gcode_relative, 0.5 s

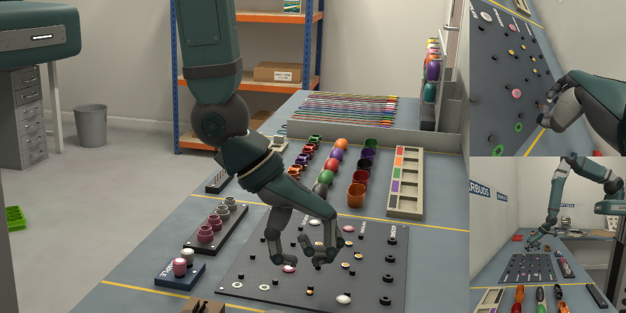R 538 212 837, 14 -17 -97, 76 65 0, 9, tips 17 30 107, 18 64 108, 6 44 74. Camera 861 -394 1227, -56 77 -32, 81 59 1

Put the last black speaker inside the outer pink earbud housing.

G91 G1 X10.2 Y-3.6 Z-16.4 A-0.4 B-0.3 C0.4 S8.5
